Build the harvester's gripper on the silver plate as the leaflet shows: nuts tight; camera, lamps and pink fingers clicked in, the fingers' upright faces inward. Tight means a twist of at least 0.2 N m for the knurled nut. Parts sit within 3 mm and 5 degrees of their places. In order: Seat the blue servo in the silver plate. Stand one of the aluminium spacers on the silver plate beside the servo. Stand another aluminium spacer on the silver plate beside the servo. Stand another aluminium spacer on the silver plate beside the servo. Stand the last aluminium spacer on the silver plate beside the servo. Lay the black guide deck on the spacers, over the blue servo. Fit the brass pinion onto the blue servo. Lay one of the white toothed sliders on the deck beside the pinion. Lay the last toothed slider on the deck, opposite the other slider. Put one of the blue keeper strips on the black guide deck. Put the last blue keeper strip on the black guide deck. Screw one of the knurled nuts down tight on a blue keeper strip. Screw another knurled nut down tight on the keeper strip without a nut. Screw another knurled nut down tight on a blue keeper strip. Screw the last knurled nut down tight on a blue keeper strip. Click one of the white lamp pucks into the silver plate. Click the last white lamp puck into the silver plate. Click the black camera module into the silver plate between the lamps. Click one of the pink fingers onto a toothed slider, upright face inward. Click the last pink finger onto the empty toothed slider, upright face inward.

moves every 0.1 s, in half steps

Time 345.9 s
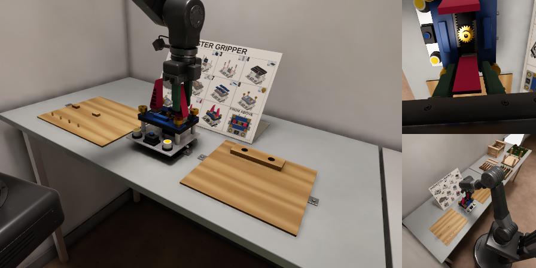C529 R494571415500600501552499586039e439450373

R499478498
R499458498
R497440497
R496430499500500500540
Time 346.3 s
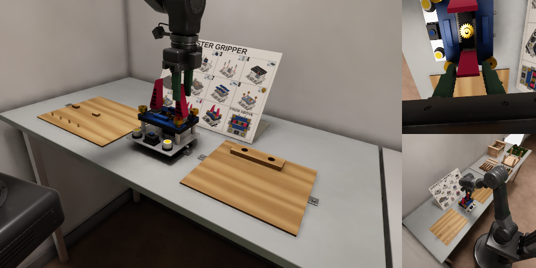C529 R494562415500600501552499586039e436448370

R495420496500500500540
R490416491500500500540
R482416478500500500536
R471422464
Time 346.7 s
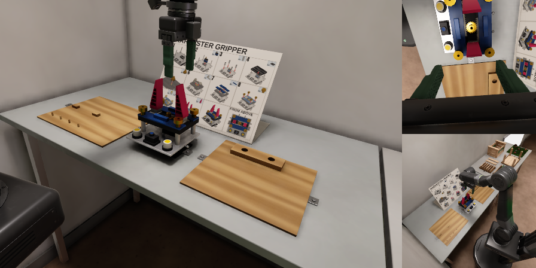C529 R491544412500600501552499586080e429442361

R462438453
R459456450
R465474458
R476488470
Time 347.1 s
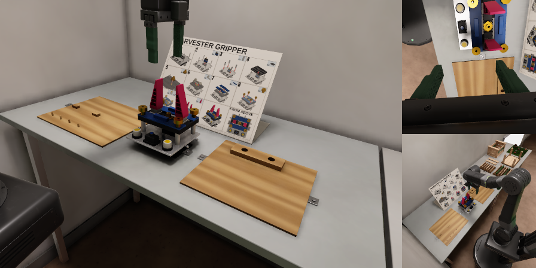C529 R484536403500600501552499586080e420437350

R486496483
hold
hold
hold
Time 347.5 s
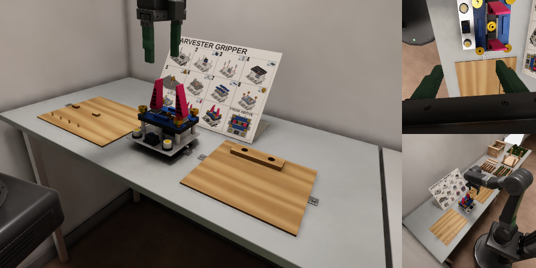C529 R483536401500600501552499586080e419437348

hold
hold
hold
hold
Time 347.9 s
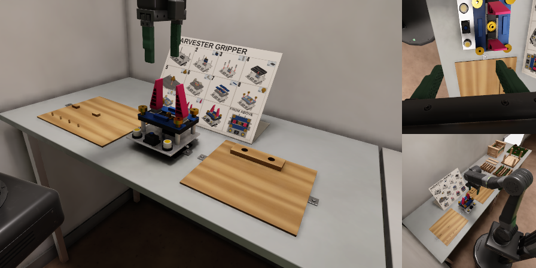C529 R483536401500600501552499586080e419437348

hold
hold
hold
hold
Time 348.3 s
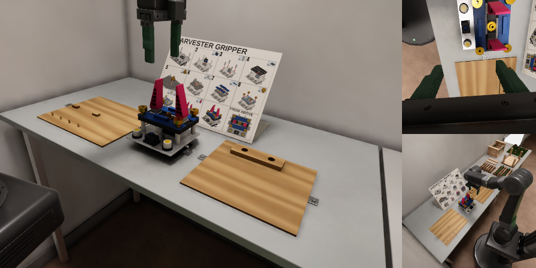C529 R483536401500600501552499586080e419437348

done
